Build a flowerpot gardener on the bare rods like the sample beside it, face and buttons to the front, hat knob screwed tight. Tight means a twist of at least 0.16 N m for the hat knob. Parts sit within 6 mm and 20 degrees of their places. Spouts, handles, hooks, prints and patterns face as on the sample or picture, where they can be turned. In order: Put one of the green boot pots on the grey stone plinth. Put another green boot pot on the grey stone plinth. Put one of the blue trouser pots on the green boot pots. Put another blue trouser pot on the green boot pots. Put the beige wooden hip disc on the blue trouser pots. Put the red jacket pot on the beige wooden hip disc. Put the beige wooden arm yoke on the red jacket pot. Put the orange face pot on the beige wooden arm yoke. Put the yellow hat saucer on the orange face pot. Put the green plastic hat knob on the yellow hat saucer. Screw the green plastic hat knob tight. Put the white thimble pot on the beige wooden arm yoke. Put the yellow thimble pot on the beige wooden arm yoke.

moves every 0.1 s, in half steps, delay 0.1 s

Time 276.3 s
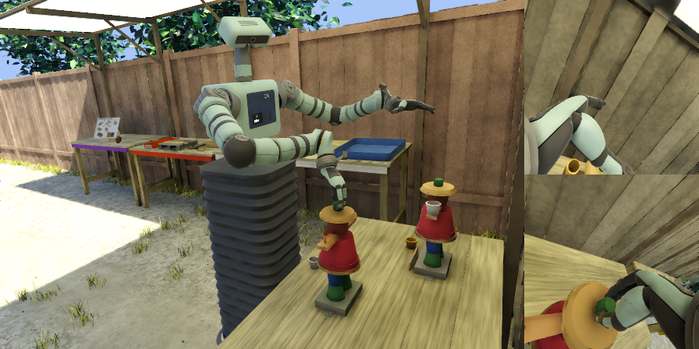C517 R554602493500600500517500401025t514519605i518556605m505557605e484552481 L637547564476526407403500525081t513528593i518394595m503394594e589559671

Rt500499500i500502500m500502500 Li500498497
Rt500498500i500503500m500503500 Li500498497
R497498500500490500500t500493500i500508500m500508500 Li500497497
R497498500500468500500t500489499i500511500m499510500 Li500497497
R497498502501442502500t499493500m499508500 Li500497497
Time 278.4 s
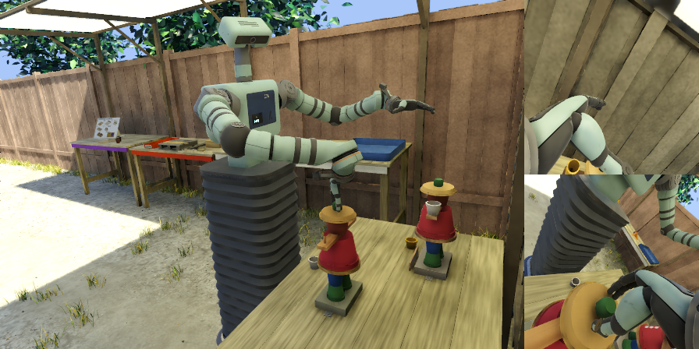C517 R552602494501600501498499600046t513510605i518568605m504568605e483543478 L637547563476526407403500525081t513528593i518394596m503394594e589559671

R497496500498396501500 Li500497497
R497496500496398501500 Li500497497
R496498498496398501500 Li500497497
R496498498496396501500 Li500497497
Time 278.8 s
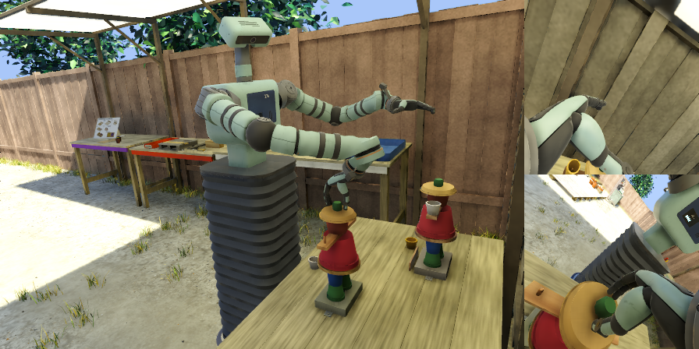C517 R552602494501600501422500562046t513510605i518568605m504568605e502542487 L637547564476526407403500525081t513528593i517394596m503394594e589559671

R498496497496396501500e535480521 Li501497497
R498496497497404500500e528470511 Li501497497
R498496497498422501500e518472507 Li500497497
R499496498498444501500 Li500498497
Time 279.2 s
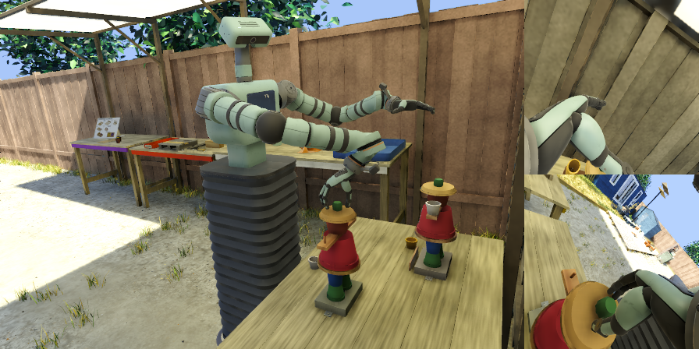C517 R553602493500600501400500503046t513510605i518568605m504568605e507539489 L637547564476526407403500525081t513528593i518394595m503394594e589559671

R497498500500470500500 Li500498497
Li500498497
Li500497497
Li500497497
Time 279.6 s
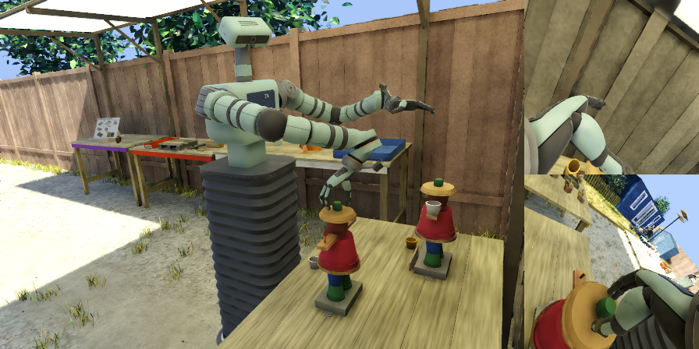C517 R553602493500600501401500483046t513510605i518568605m504568605e507537490 L637547564476526407403500525081t513528593i517395596m503394594e589559671

Li500497497
Li501497497
R496498501 Li501497497
R494498499 Li500497497
Li500497497
Li500497497
Li500497497
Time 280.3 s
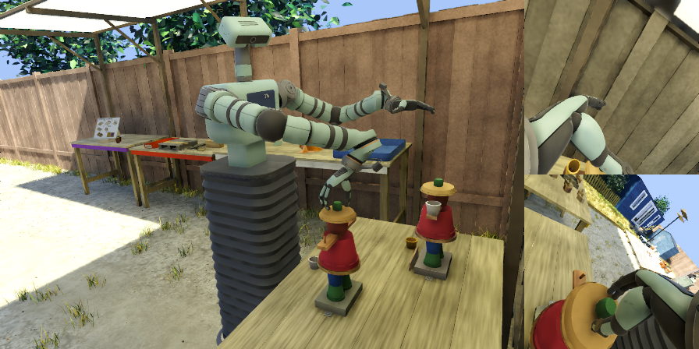C517 R552602493500600501401500484046t513510605i518568605m504568605e507537489 L637547564476526407403500525081t513528593i518394596m503394594e589559671

Li500497497
Li500497497
Li500498497
Li500498497
Li501498497
Li501497497
Li501497497
Li500497497
Li500497497
Li500497497
Li500497497
Li500497497
Li500497497
Li500497497
Li500497497
Li500497497
Li500498497
Li500498497
Li500498497
Li501497497
Li501497497
Li501497497
Li500497497
Li500497497
Li500497497
Li500497497
Li500497497
Li500497497
Li500497497
Rt500504500i500496500m500496500 Li500497497
Rt500505500i500495500m500495500 Li500497497
Ri500495500m500495500 Li500498497
Rt500505500i500495500m500495500 Li500498497
Rt500505500i500494500m500495500 Li500498497
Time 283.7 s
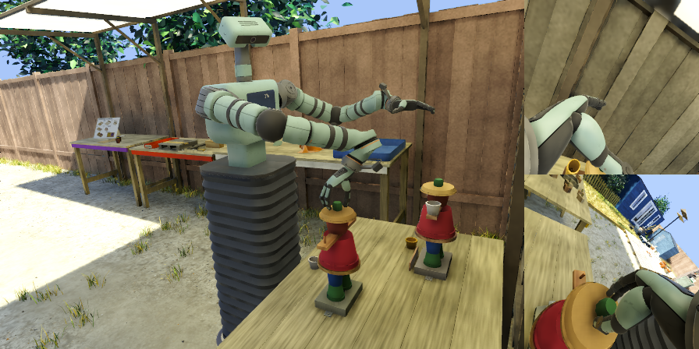C517 R552602493500600501401500484035t513515605i518563605m504562605e507537489 L637547564476526407403500525081t513528593i517395596m503394594e589559671

Ri500494500m500495500 Li501497497
Rt500505500i500494500m500495500 Li501497497
Rt500505500i500494500m500495500 Li501497497
Rt500501500i500494500m500495500 Li500497497
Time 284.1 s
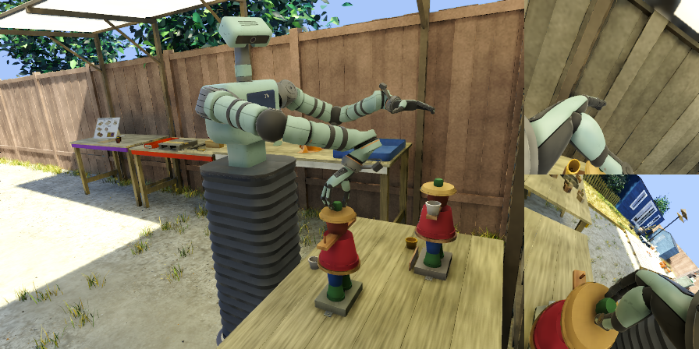C517 R552602493500600501401500484024t513519605i518555606m504556606e507537489 L637547564476526407403500525081t513528593i518395596m503394594e589559671

Ri500499500 Li500497497
Rt500509498i500495498m500498499 Li500497497
Rt501518495i500491497m500497498 Li500497497
Rt502525492i499486495m500494497 Li500497497
Rm500493497 Li500497497
R496496501499508498500i499486495m500492497 Li500497497
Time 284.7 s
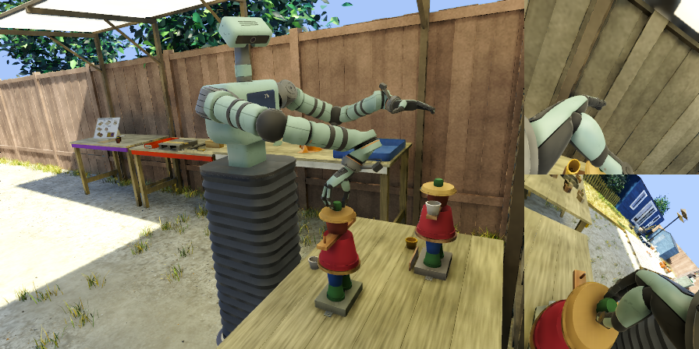C517 R552603493500600501401500484020t513521604i518553605m504555605e507537489 L637547564476526407403500525081t513528593i518394596m503394594e589559671

R497496502499528498500 Li500497497
R497496502500552500500 Li500498497
R497496502500578500500 Li500498497
R498496504500596500500 Li500498497
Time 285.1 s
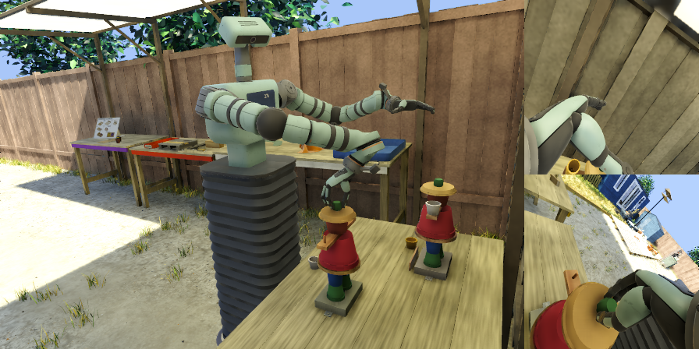C517 R552602493500600500402500522020t513522604i518553605m503555605e508536489 L637547564476526407403500525081t513528593i517395596m503394594e589559671

R496498505500602500500 Li501497497
R498498504500602500500 Li501497497
R498498504502600499500 Li500497497
R498498504500600497500e433516463 Li500497497
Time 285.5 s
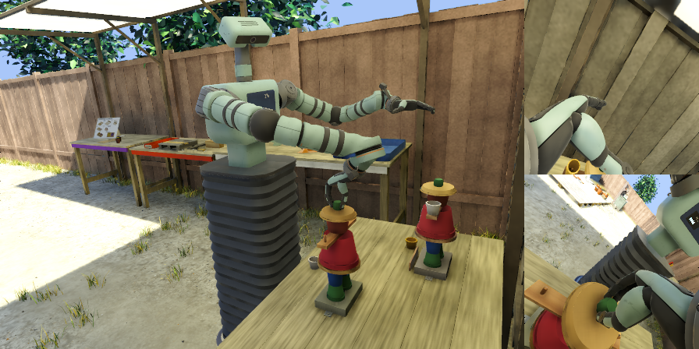C517 R553602494499600500446500584020t513522604i518553605m503555605e500537484 L637547563476526407403500525081t513528593i518395596m503394594e589559671

R500498503499602498500 Li500497497
R501498502502602499500 Li500497497
R501498502502602499500 Li500497497
R501498502500602500500e421486474 Li500497497
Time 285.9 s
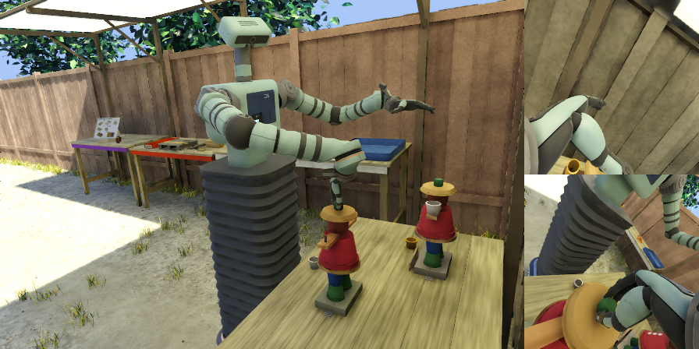C517 R553602495499600500521500598020t513522604i518553605m503555605e482538476 L637547563476526407403500525081t513528593i517394596m503394594e589559671

R503498500499602498500 Li500497497
R503498500499598498500e441464484 Li500497497
R501500502499592498500 Li501497497
R503500500499588498500 Li501497497
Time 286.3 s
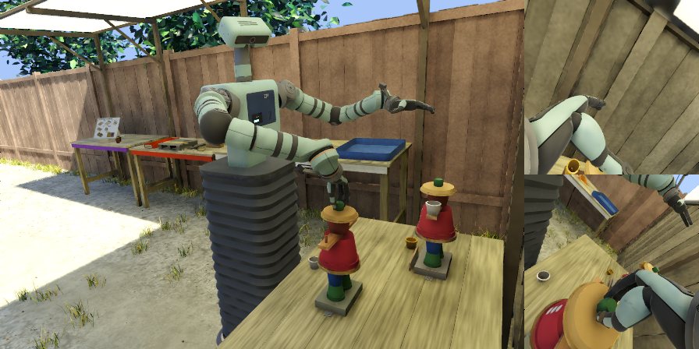C517 R554603494499600499577501564020t513521604i518553605m503555605e472533473 L637547563476526407403501525081t513528593i517394595m503394594e589559671

R501498502502580499500 Li500498497
R500498503502572499500e489496498 Li500498497
R500498500500572500500e477544499 Li500498497
R500498497500584500500 Li500497497
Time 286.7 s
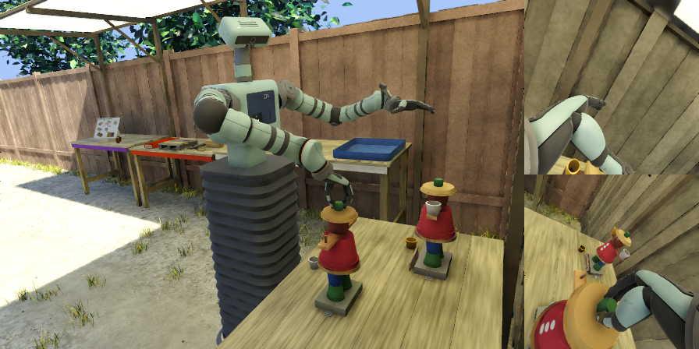C517 R554603495499600500600501504020t513521604i518553605m503555605e467529472 L637547563476526407403500525081t513528593i518395596m503394594e589559671

R501498494499598498500 Li500497497
R501498494498604497500 Li500497497
R501498494497604500500 Li500497497
R499498496498604501500
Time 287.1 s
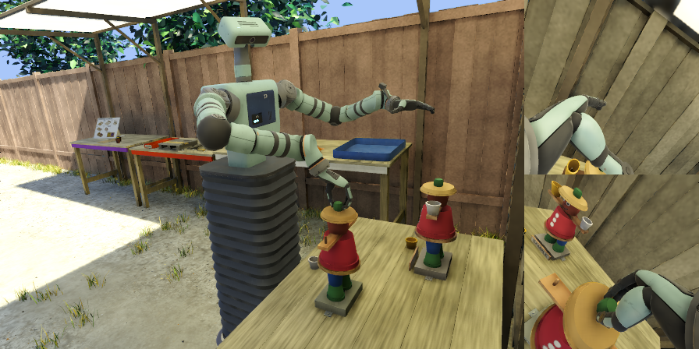C517 R554603493500600501576501435020t513521604i518553605m503555605e473538474 L637547564476526407403501525081t513528593i517395596m503394594e589559671

R496498495498602501500 Li501497497
R496498495497586502500 Li501497497
R496498498497564502500 Li500497497
R494498499498538501500 Li500497497
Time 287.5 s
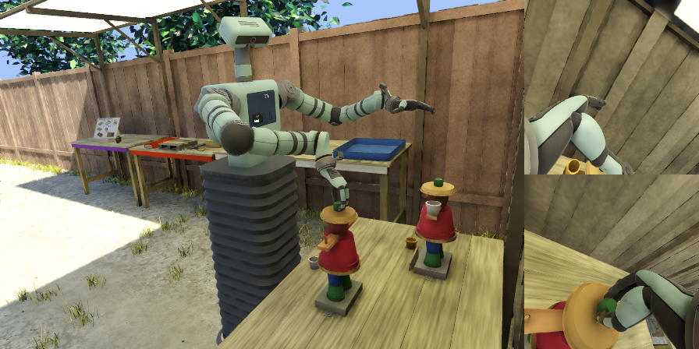C517 R554603493500600500522500402020t513521604i518553605m503555605e486542478 L638547564476526407403500525081t513528593i518394596m503394594e589559671

Li500497497
Li500497497
Li500498497
Li500498497
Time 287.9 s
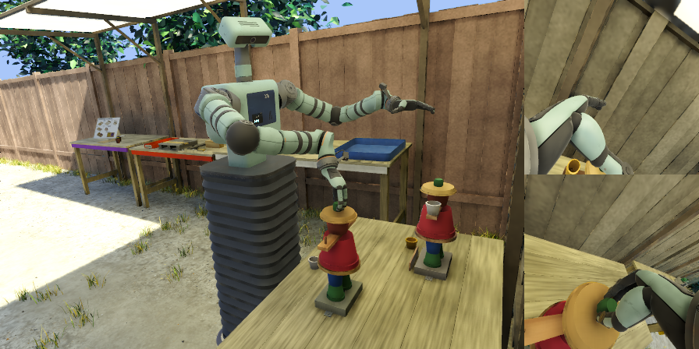C517 R554603493500600500516500401020t513521604i518553605m503555605e487542479 L637547564476526407403500525081t513528593i517394595m503394594e589559671

Li500498497
Li501497497
Li501497497
Li500497497
Li500497497
Rt502521494 Li500497497
R498496501t501510498i499494498m500496499 Li500497497
R498498504t500499500i500501500m500501500 Li500497497
Li500497497
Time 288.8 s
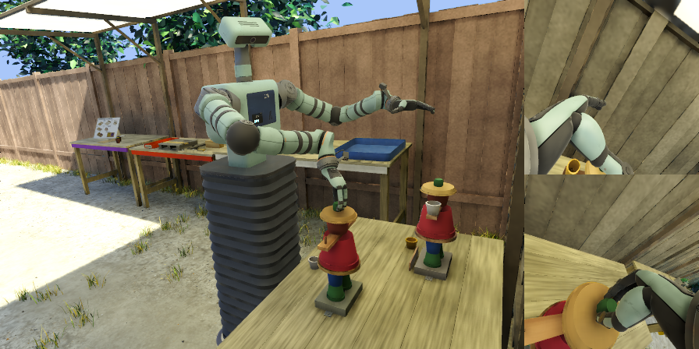C517 R554603493500600500516500401022t512520605i518554605m503555605e487542479 L637547564476526407403500525081t513528593i517394596m503394594e589559671

R497496502t500499500i500502500m500502500 Li500497497
Rt500499500i500502500m500502500 Li500497497
Rt500498500i500503500m500504500 Li501497497
R497498500500484500500t500492499i500510500m500509500 Li501497497
R498498501500462500500t500489499i500512500m500510500e472496489 Li500498497
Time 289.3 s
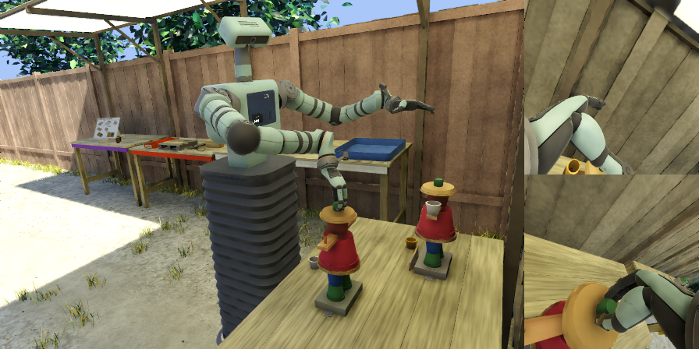C517 R554603493500600500518500402028t512517605i518557605m503559605e486543478 L637547564476526407403500525081t513528593i518394595m503394594e589559671

R497498502500436500500t500493500 Li500498497
R497496502502414499500t500498500 Li500498497
R497498502502400499500 Li500497497
R496498501500396500500e434470482 Li500497497
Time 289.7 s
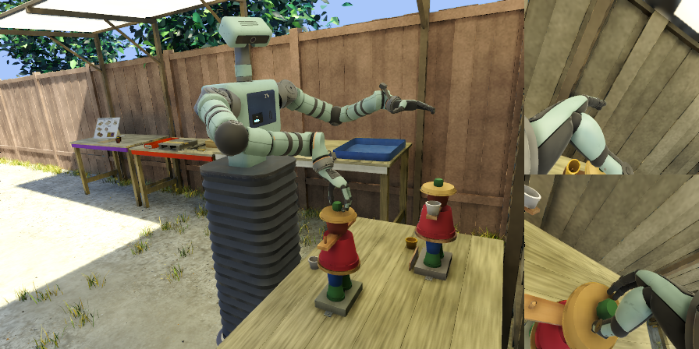C517 R554603494499600500558501418046t512509604i518568605m503568605e477541475 L637547564476526407403500525081t513528593i518395596m503394594e589559671

R497496502502396499500 Li500497497
R498498504502396499500 Li500497497
R497496502502404499500e490444493 Li501497497
R497496500502416499500 Li501497497
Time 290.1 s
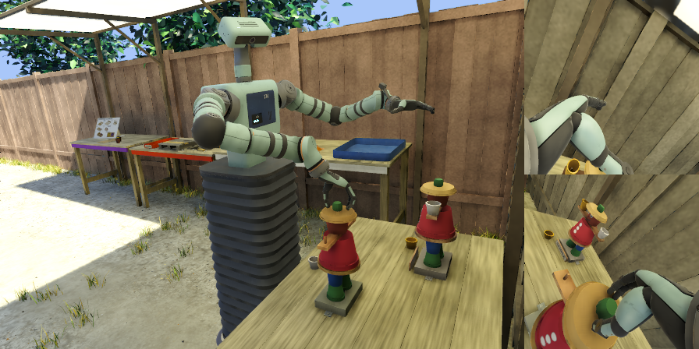C517 R553603494499600499600501493046t512510604i518568605m503568605e466531472 L637547563476526407403500525081t513528593i517395596m503394594e589559671

R499494498502422499500 Li500497497
R499496498502420499500e514510502 Li500497497
R500496500502414499500 Li500497497
R497496502502408499500 Li500497497
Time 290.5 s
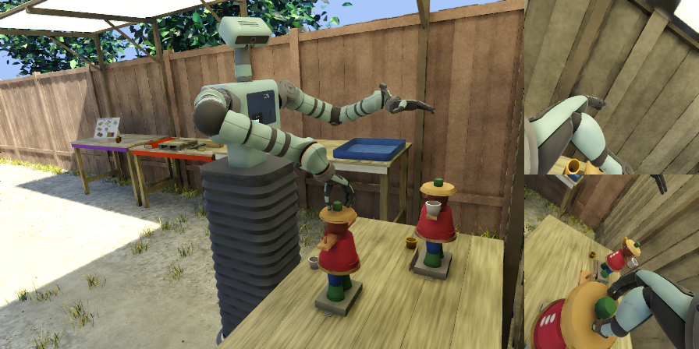C517 R553603494499600499590501544046t512510604i518568605m503568605e468528472 L637547563476526407403500525081t513528593i518394596m503394594e589559671

R495494504502402499500 Li500498497
R497496502502398499500 Li500498497
R497496502500396500500 Li500497497
R497496502498396501500e590508531 Li500497497
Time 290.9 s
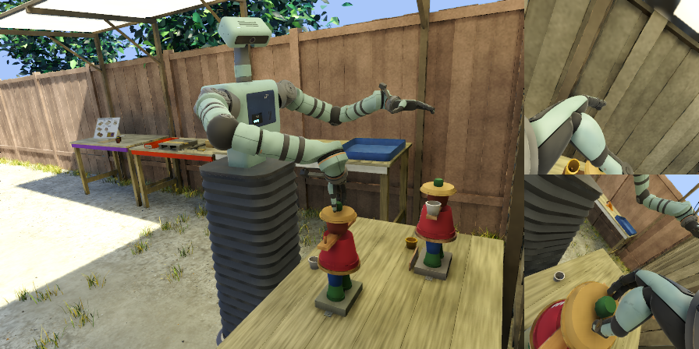C517 R553603494500600500538499593046t512510604i518568605m503568605e478538475 L637547563476526407403500525081t513528593i517395596m503394594e589559671

R498498501498398501500 Li501497497
R497498500498398501500 Li501497497
R496496501497398500500 Li500497497
R496496498497398500500 Li500497497
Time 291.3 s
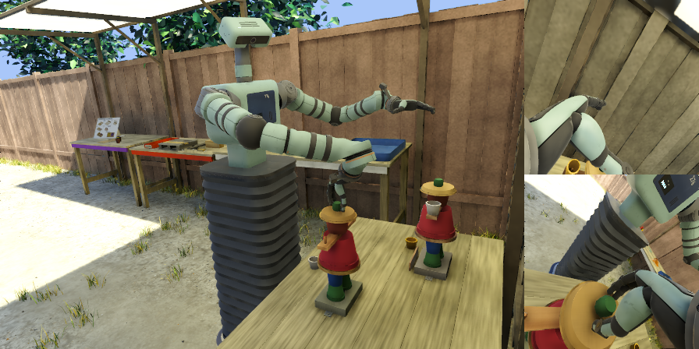C517 R553603494500600501461499592046t512510604i518568605m503568605e496539482 L637547563476526407403500525081t513528593i518394596m503394594e589559671

R498496497496396501500e559490539 Li500497497
R498498497496396501500 Li500497497
R499496498496398501500 Li500498497
R499496498497410500500e514496509 Li500498497
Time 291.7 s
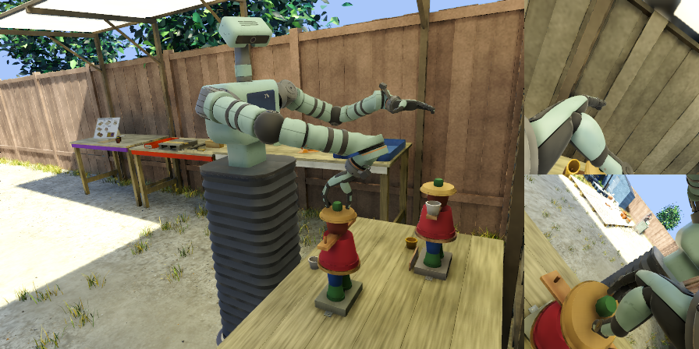C517 R553603493500600501408500538046t512510604i518568605m503568605e506538489 L637547564476526407403501525081t513528593i518394595m503394594e589559671

R498496497497428500500 Li500498497
R496498498497454500500 Li501497497
Li501497497
Li500497497
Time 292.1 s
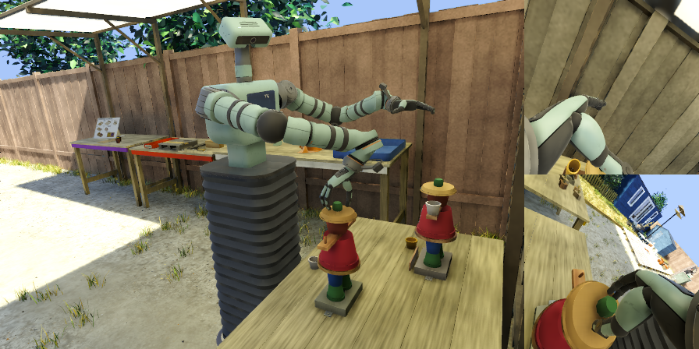C517 R553603493500600500401500484046t512510604i518568605m503568605e507538490 L637547564476526407403500525081t513528593i518395596m503394594e589559671

Li500497497
R497498500500500500500 Li500497497
Li500497497
Li500497497
Li500497497
Li500497497
Li500497497
Li501497497
Li501498497
Li500498497
Li500498497
Li500497497
Li500497497
Li500497497
Li500497497
Li500497497
Li501497497
Li501497497
Li500497497
Li500497497
Li500497497
Li500497497
Li500498497
Li500498497
Li500497497
Li500497497
Li501497497
Li501497497
Li500497497
Rt500504500i500497500m500497500 Li500497497
Rt500506500i500495500m500495500 Li500497497
Ri500495500m500495500 Li500497497
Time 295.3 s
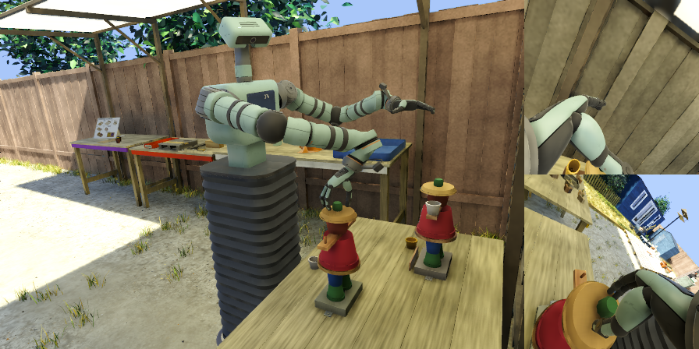C517 R553603493500600500401500484044t512511604i518568605m503568605e507538490 L637547564476526407403500525081t513528593i518394595m503394594e589559671

Rt500505500i500495500m500495500 Li500498497
Ri500495500m500495500 Li500498497
Rt500503500i500495500m500495500 Li500498497
Rt500503500i500495500m500495500 Li501497497
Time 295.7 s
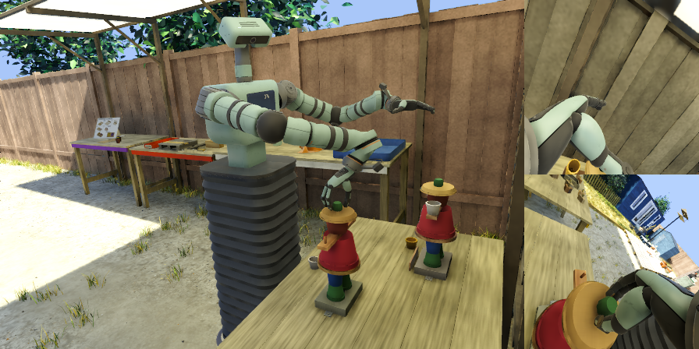C517 R553603493500600500401500484030t512517604i518560605m503560605e507538490 L637547564476526407403500525081t513528593i517395596m503394594e589559671

Rt500504500i500495500m500495500 Li501497497
Rt500504500i500495500m500495500 Li500497497
Rt500504500i500497500m501500500 Li500497497
Rt501506499i500496499m501497499 Li500497497
Rt501514496i499491497m500495497 Li500497497
